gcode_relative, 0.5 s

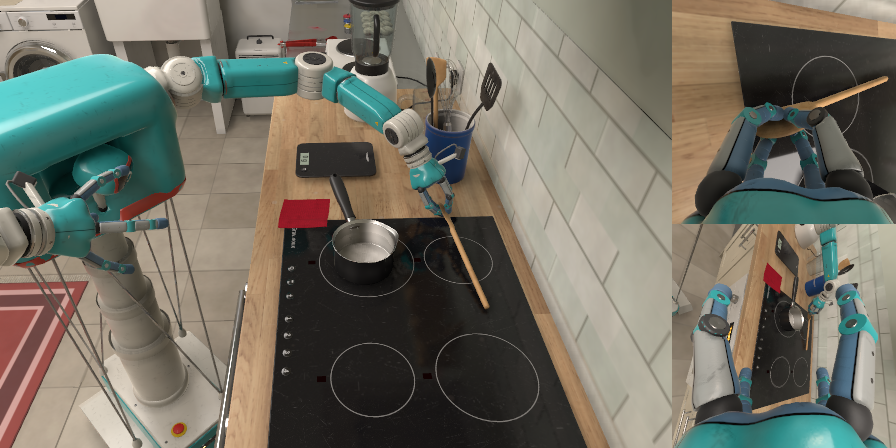R 442 -78 321, -18 85 -49, 91 33 25, 126, tips 0 -73 123, 72 0 123, 0 72 123, -72 0 123. L 606 564 52, 59 8 -81, 81 -6 58, 4, tips 0 7 122, 9 0 122, 0 -9 122, -9 0 123. Camera 1067 -278 801, -53 55 -65, 73 69 -1

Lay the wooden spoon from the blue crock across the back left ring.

T1 G91 G1 X-0.5 Y0.0 Z0.2
T2 G91 G1 X-0.3 Y-0.7 Z-26.4 A-2.3 B-1.9 C0.8 S0.0
